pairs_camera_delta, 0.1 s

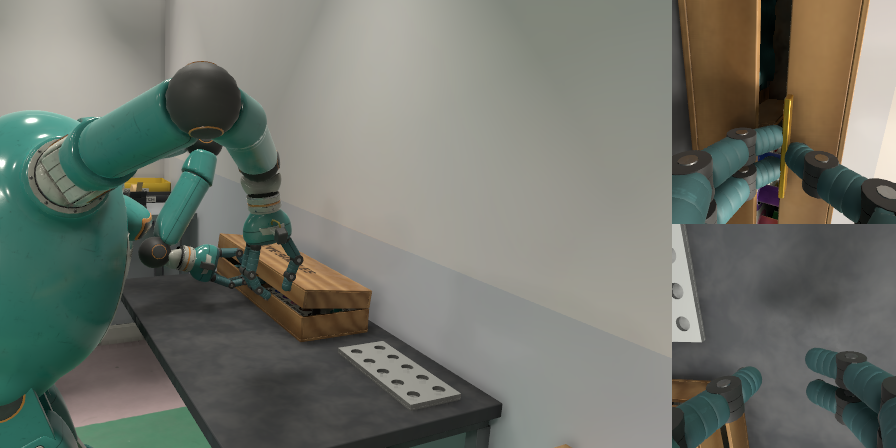R -113 115 1131, 9 96 28, -87 21 -44, 28, tips 0 -23 146, 12 22 147, -12 22 147. L -220 118 1518, 83 23 51, 29 -96 -5, 0, tips 0 9 144, 12 -7 147, -12 -7 147. Base. Camera 508, 6 -98 -19

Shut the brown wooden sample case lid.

R: position x=+0 y=+0 z=+0 grip=+1 thumb thumb_x=+0 thumb_y=+0 thumb_z=+0 index index_x=+0 index_y=+0 index_z=+0 middle middle_x=+0 middle_y=+1 middle_z=+0 | L: position x=-3 y=+6 z=+2 rotation rx=+0.6 ry=+0.1 rz=-0.4 grip=+1 thumb thumb_x=+0 thumb_y=-10 thumb_z=-5 index index_x=+0 index_y=+9 index_z=-4 middle middle_x=+0 middle_y=+11 middle_z=-5 | base forward=+0 left=+0 turn_left=+0.0
